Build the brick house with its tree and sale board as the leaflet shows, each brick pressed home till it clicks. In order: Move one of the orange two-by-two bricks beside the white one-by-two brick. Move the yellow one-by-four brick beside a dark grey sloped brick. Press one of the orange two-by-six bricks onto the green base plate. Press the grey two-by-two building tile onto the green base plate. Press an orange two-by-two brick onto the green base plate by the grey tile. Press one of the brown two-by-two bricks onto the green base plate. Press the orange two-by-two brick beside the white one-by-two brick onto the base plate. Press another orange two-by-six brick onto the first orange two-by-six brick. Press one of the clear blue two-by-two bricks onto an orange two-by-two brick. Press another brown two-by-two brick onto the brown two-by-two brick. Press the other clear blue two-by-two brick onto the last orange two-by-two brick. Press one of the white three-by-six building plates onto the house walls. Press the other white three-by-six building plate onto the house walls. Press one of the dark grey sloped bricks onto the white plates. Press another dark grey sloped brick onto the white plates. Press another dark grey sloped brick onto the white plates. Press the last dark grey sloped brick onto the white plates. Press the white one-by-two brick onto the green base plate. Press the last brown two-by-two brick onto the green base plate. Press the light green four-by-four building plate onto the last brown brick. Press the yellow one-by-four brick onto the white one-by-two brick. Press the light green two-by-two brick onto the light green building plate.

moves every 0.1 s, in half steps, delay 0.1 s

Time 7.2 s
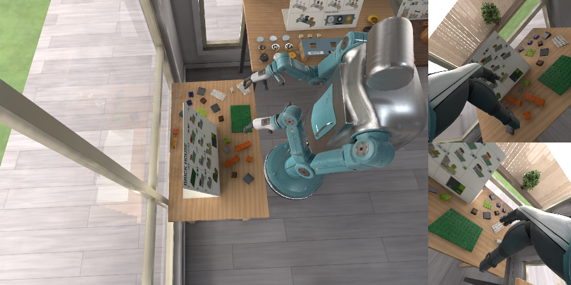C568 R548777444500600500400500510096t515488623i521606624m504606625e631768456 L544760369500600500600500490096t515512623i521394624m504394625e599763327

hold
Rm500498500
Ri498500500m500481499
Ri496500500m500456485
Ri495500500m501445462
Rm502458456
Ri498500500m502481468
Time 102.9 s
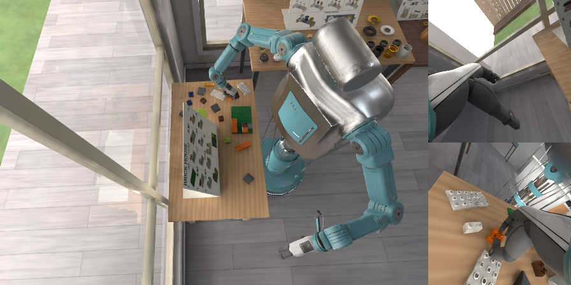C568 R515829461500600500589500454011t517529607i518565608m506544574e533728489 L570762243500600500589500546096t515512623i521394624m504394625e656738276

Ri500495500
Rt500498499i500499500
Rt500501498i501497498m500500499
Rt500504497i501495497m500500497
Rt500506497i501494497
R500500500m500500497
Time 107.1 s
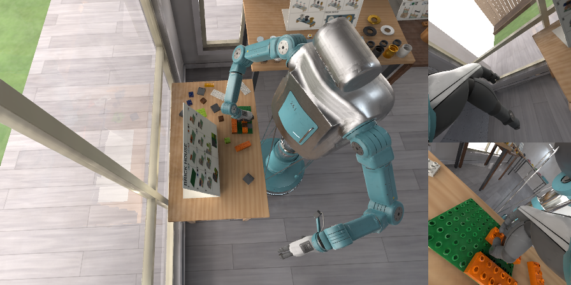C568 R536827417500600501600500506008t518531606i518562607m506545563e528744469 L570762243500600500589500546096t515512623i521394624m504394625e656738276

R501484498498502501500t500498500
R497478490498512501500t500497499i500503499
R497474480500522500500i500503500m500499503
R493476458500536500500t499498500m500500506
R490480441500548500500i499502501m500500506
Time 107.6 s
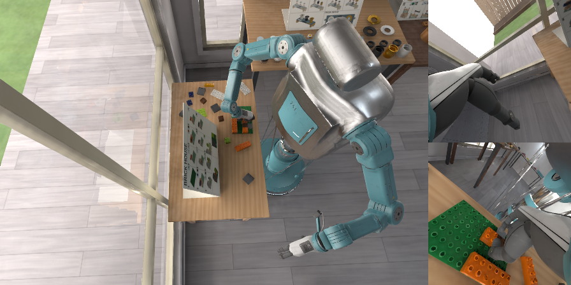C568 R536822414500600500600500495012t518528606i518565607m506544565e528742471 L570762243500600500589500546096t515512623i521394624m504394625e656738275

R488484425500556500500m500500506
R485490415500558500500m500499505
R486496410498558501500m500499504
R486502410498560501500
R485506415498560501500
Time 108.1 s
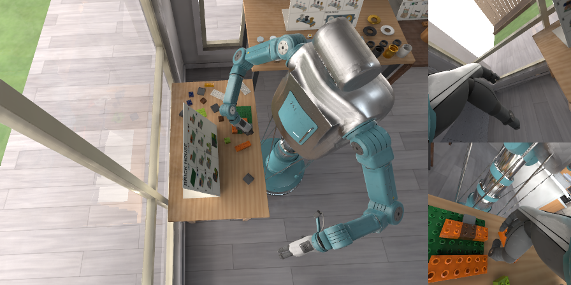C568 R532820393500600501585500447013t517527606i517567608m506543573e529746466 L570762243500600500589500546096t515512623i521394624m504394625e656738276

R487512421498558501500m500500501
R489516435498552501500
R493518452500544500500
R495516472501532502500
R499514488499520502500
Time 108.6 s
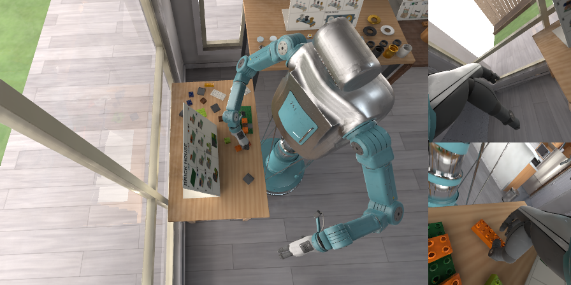C568 R529823376501600501551500414013t517527606i517567608m506543574e534753459 L570762243500600500589500546096t515512623i521394624m504394625e656738276

R499510498
hold
R500500500500500500500
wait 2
R508504506
R515508510
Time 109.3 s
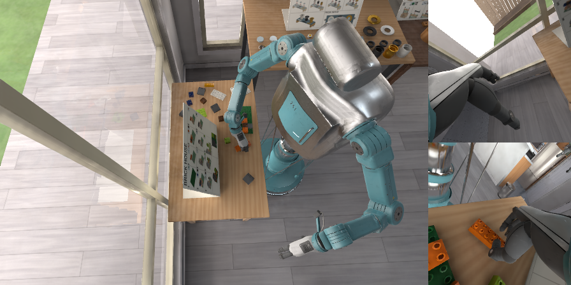C568 R529824375500600500546500411013t517527606i517567608m506543574e536754459 L570762243500600500589500546096t515512623i521394624m504394625e656738276

R513518509
R505522503
R502518499
R499510498t500503500i500497500
Rt501505500i501495500
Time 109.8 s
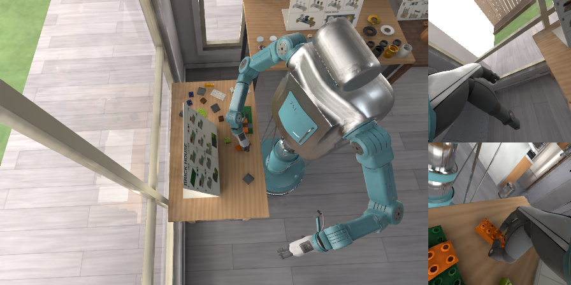C568 R531828376500600500546500411013t517527606i517567608m506543574e538755460 L570762243500600500589500546096t515512623i521394624m504394625e656738276

hold
R501502502t500503500i500495500
Rt500498500i499500500
Rt499500499i500498499m500500499
Rt500503498i501495498m500500497
R500502500t500506497i501494497
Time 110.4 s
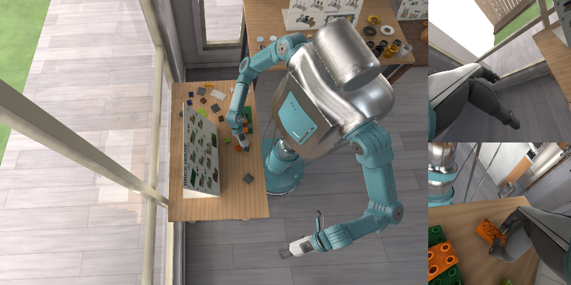C568 R531829376500600500546500411008t518530606i518562607m506543574e538755460 L570762243500600500589500546096t515512623i521394624m504394625e656738276

Rm500500497
R500500500t500507497i501493497m500500497
R500496500500502500500m500500497
R500488500500512500500i501492497m500500497
R499478502500524500500
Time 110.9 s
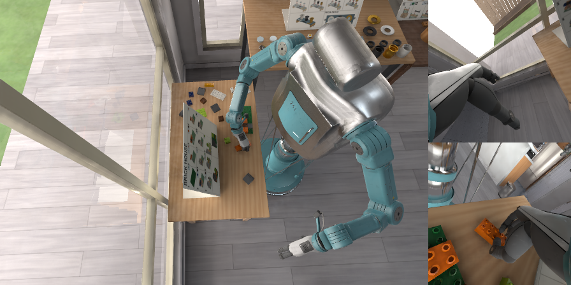C568 R531828377500600500545500410007t518531606i518562607m507543569e538755460 L570762243500600500589500546096t515512623i521394624m504394625e656738276

R497468511500540500500m500500497
R493464519500554500500
R491464527498560501500m500500497
R488468534498564501500
R486474541500566500500
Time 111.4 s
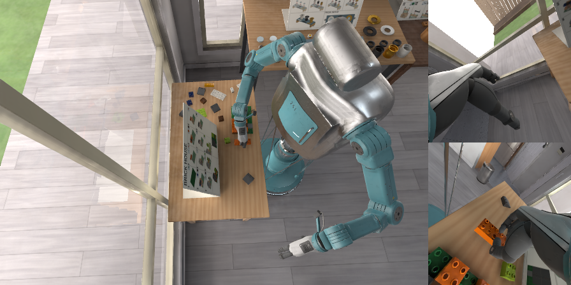C568 R530820381500600500503500400007t518531607i518562608m507543565e546754470 L570762243500600500589500546096t515512623i521394624m504394625e656738276

R485480543500566500500m500501499
R485484545500564500500
R484488548501564502500
R484494548502566501500
R484498550502566499500
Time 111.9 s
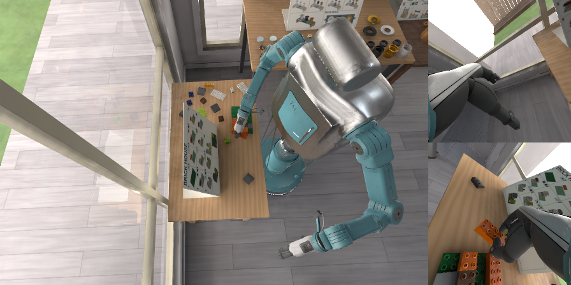C568 R525815393500600499446499416007t518531607i518562608m507544563e567754478 L570762243500600500589500546096t515512623i521394624m504394625e656738276

R484502550500566500500
R484506550501566502500
R485510545502566501500
R487514543502564499500e575510434
R490516534502558499500e545508451
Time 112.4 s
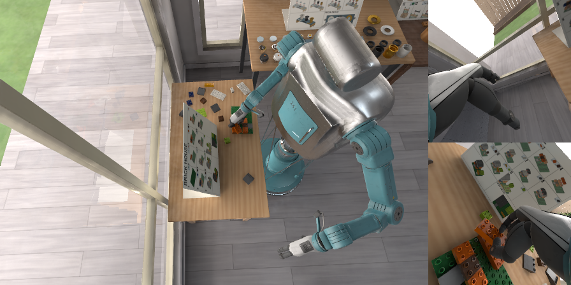C568 R521816406500600500408500461007t518531607i518562608m507544563e592757469 L570762243500600500589500546096t515512623i521394624m504394625e656738276

R494518522502548499500e518508468
R497514511500534500500e506506478
R499510502500522500500e504504482
Re501504489
R500502500500504500500
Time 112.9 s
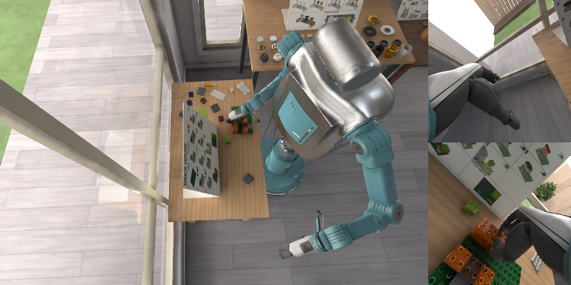C568 R520819410500600500400500493007t518531607i518562608m507544563e598758461 L570762243500600500589500546096t515512623i521394624m504394625e656738276

R500502500
hold
hold
R502504499501500502500e497498505
R504506499501502502500e496498509
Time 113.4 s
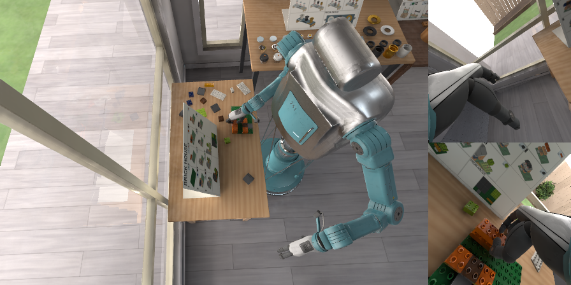C568 R520819410500600500400500494007t518531607i518562608m507544563e598758460 L570762243500600500589500546096t515512623i521394624m504394625e656738276

R504508499499502502500e492498510
R502508499e489500511
R498508501e485500512
R496506501e484500510
R501512502e491500506
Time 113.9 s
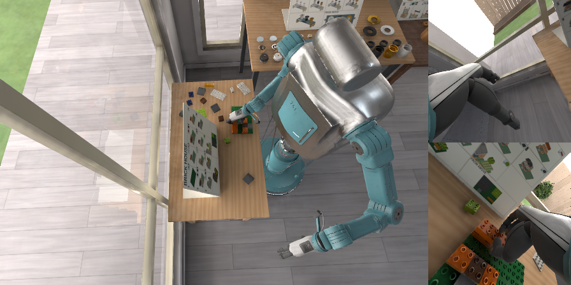C568 R520821410498600499400498495007t518531607i518562608m507544563e596758463 L570762243500600500589500546096t515512623i521394624m504394625e656738276

R505520503e499500502
R507526504e497500503
R510530506e493500506
R510532506e495502503
R510536506
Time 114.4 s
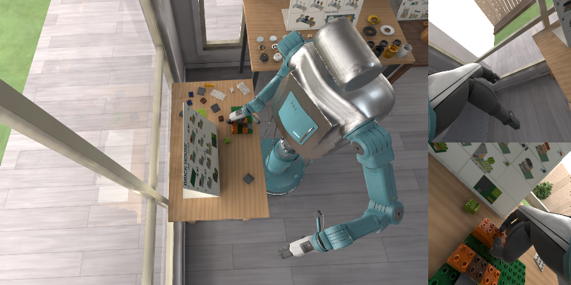C568 R520822410497600498400497495007t518531605i518563606m507544563e594758465 L571762243500600500589500546096t515512623i521394624m504394625e656738276

R510534506
R510532506503500495500
hold
hold
R505514503t500503500i501495500
R500498500t500501500i500499500
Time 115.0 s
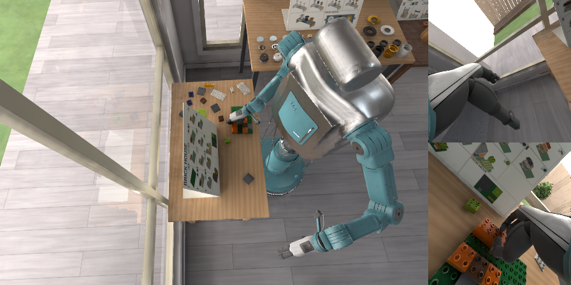C568 R520823410497600498400497495007t518532604i518564606m507544563e594758465 L571762243500600500589500546096t515512623i521394624m504394625e656738276

R498490501t500499500i500501500
R496482501t500498500i500502499
R488474509
R473470522500498500500t500497500i500501500m500499504
R449472543500496500500t500498500i500501501m500500506
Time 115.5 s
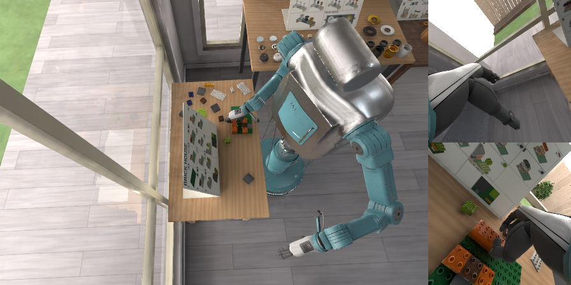C568 R518819412499600499400499495010t518530605i518565606m507544563e593758466 L571762243500600500589500546096t515512623i521394624m504394625e656738275

R427478559500494500500t500498501m500499507
R410484574i499501501m500500506e423476560
R400490583500496500500m500500505
R397496586502494499500
R397500586501494498500
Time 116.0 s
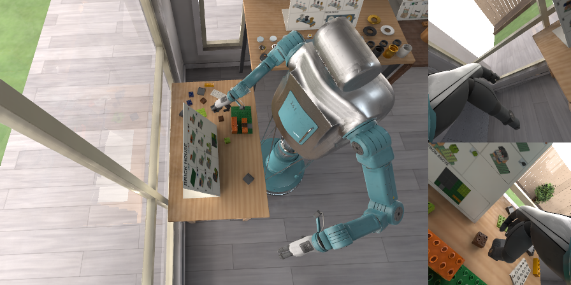C568 R497814430499600500400499491012t518527606i517566607m507543573e577753480 L570762243500600500589500546096t515512623i521394624m504394625e656738276

R395502586500494500500
R395506586500494500500
R397510586500496500500
R399514585500496500500
R402520582500494500500
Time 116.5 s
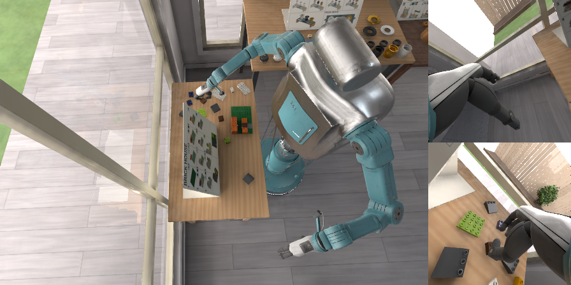C568 R469816452500600500401500485012t518527606i517567607m507543574e555743488 L570762243500600500589500546096t515512623i521394624m504394625e656738276

R409524578
R425526566500496500500
R445526548
R467522530
R485520512501498502500
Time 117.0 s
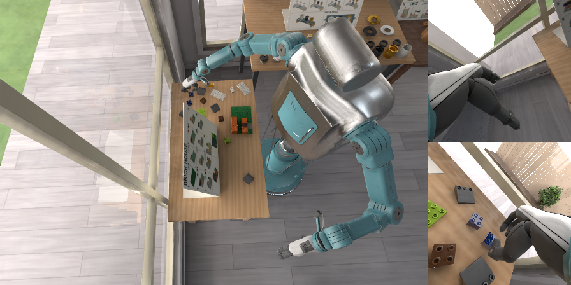C568 R449822469500600500402500482012t518527606i517567607m507543574e535737483 L570762243500600500589500546096t515512623i521394624m504394625e656738276

R497514503
R500506500
hold
hold
R510506497502502499500
R517510493501504498500
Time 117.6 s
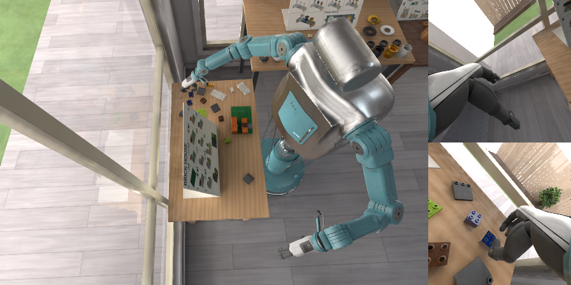C568 R448824470500600500402500481012t518527606i517567607m507543574e533739480 L570762243500600500589500546096t515512623i521394624m504394625e656738276

R513518494
R505522497
R500518500
R498510501t500503500i500498500
Rt500505500i501496500
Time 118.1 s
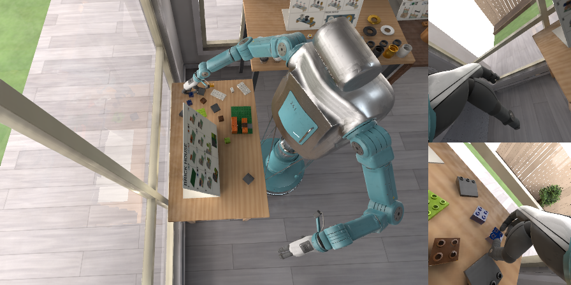C568 R451828469501600500402501482012t518527606i517567607m507543574e534741478 L570762243500600500589500546096t515512623i521394624m504394625e656738276

Ri501495500
Ri501496500
Rt500499500i499500500
Rt500500499i500498499
Rt500503498i501495498m500500497
Ri501496498
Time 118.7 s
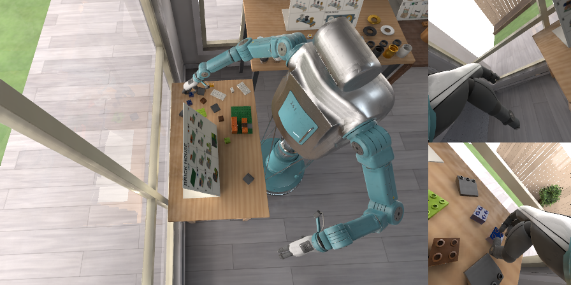C568 R451829469501600501402501482008t518530606i518563607m507543574e533741478 L570762243500600500589500546096t515512623i521394624m504394625e656738276

Rt500503499i500497499m500500497
R500496500m500500497
R502488499m500500497
R507468494i501496499m500500497
R515452488
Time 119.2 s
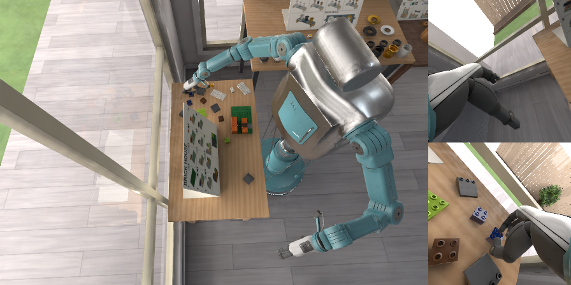C568 R451827469501600501402501482007t518531606i518563607m507544568e534740479 L570762243500600500589500546096t515512623i521394624m504394625e656738276

R538442471500502500500m500500497
R560442453498504501500t500504498i501495498
R580452437t500505498m500500497
R592466428500504500500i501494497m500501498
R598478424t500506497i501493497
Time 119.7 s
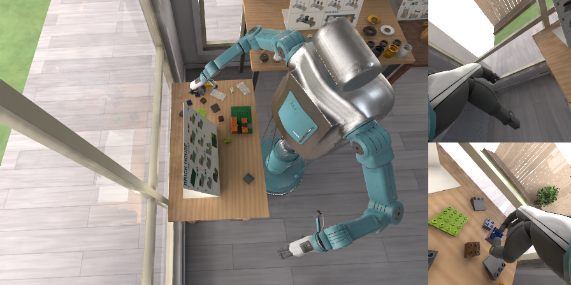C568 R465814458500600501401500484007t518531606i518562608m507544565e546735492 L570762243500600500589500546096t515512623i521394624m504394625e656738276

R598486424499504498500t501507497m500501499
R599492422499504498500
R601494421499504498500i501492496
R601494421
R601496423500504500500
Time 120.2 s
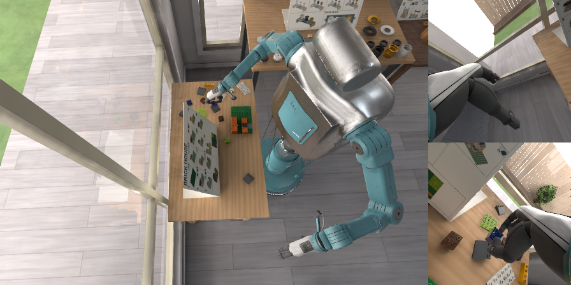C568 R491810437500600501401500488007t518531607i518562608m507545563e564743491 L570762243500600500589500546096t515512623i521394624m504394625e656738276

R600498424500504500500
R599500422i501493497m500500499
R599502422499502498500t500504498i501496498e568530451
R600506424499504498500m500500501e570524446
R596514426500504500500i501495498m500500501e570520444
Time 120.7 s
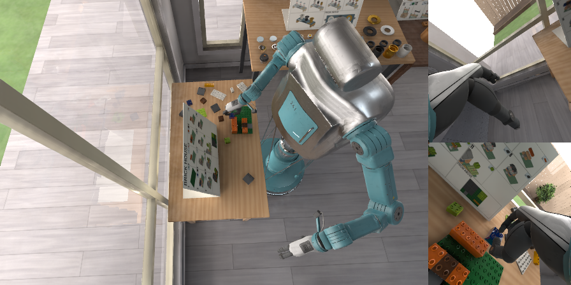C568 R518810417500600501400500491008t518531607i518562608m507545563e584752479 L570762243500600500589500546096t515512623i521394624m504394625e656738276

R587522431500504500500i501496498
R566534447
R546540465m500500501
R526536483t499504498
R511524493499502498500t499503498
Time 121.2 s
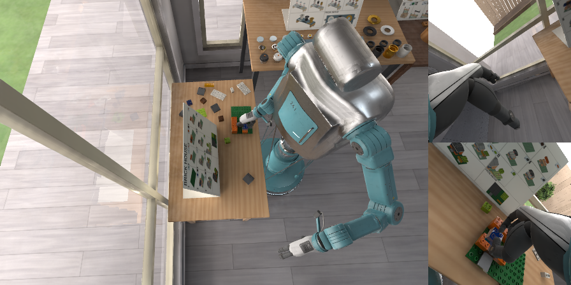C568 R536817403500600501400500494008t518531607i518562608m507545564e599756466 L570762243500600500589500546096t515512623i521394624m504394625e656738275

R501512498
hold
hold
hold
R498500501502500501500
R498500501505500503500
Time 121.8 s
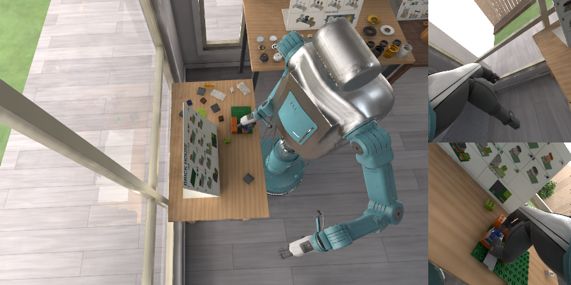C568 R536819403501600501400501495008t518531607i518562608m507545564e599756465 L570762243500600500589500546096t515512623i521394624m504394625e656738275

R498502501509502502500e494506493
R498502501509502504500e486508493
R498502499509500502500e483506498
R498502499506500500500e484506500
Re490504503
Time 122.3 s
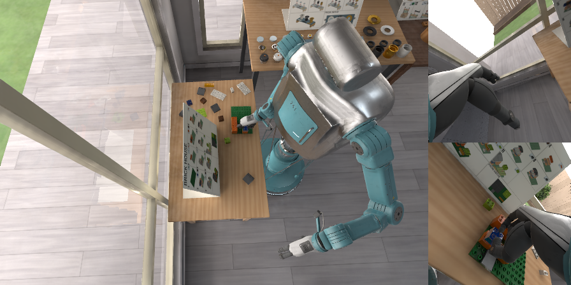C568 R536820403499600508400499495008t518531607i518562608m507545564e597758463 L570762243500600500589500546096t515512623i521394624m504394625e656738276

R500500500
hold
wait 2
R502502499
R502504499
R502504499
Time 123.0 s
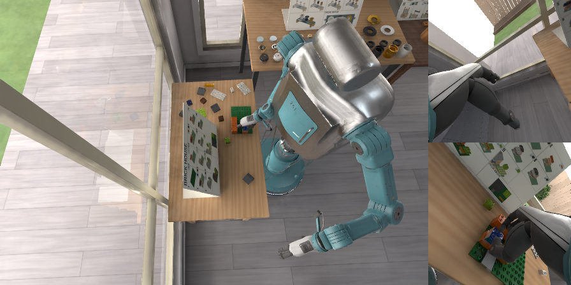C568 R536820403499600509400499495008t518531607i518562608m507545564e596758463 L570762243500600500589500546096t515512623i521394624m504394625e656738276

R500506500
R498506501
R496506501
R501512502
R503518503
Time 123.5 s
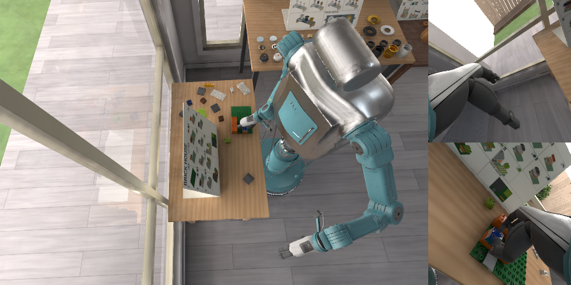C568 R535821403498600508400499495008t518531606i518562608m507545564e596758463 L570762243500600500589500546096t515512623i521394624m504394625e656738276

R505520503t500504499i501494498
R505520503i501493498m500500499
Rt500505499i501493498
Rt500507498i501492498
Rm500500499
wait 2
R501508502t500504499i501496499
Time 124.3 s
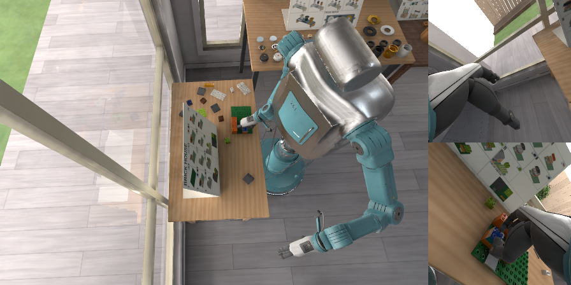C568 R536823403498600508400498496008t518531606i518563607m507545563e596758463 L571762243500600500589500546096t515512623i521394624m504394625e656738276

R501498502t500500501i500499500
R498492501t500499500i500501500
R496486501t500498500i500502500
R487476506500498500500t500497500i500503500
R476474517498494501500t500497500m500499503
